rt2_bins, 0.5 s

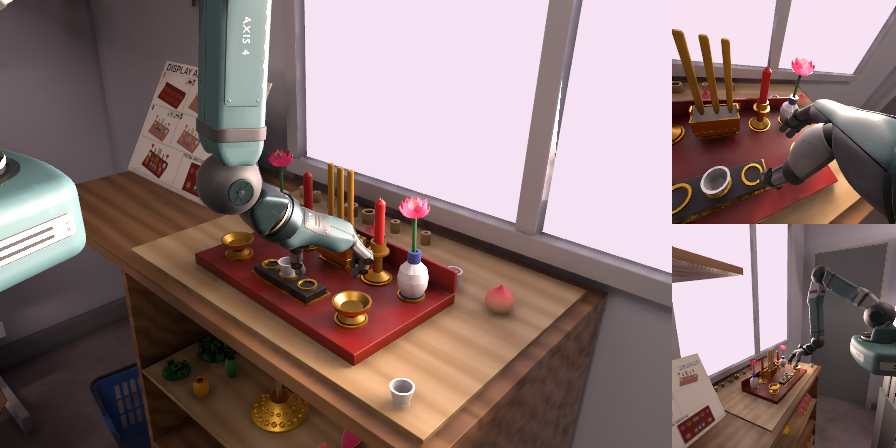R 456 -185 93, 40 21 -89, 51 -86 3, 66, tips 15 6 124, 23 87 126, 6 87 125. Base. Camera -196 -553 509, 80 43 -42, 48 -88 1

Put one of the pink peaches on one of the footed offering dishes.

0 146 37 125 119 158 119 100 128 134 128 128 124 128 128 123 128 128 128 128
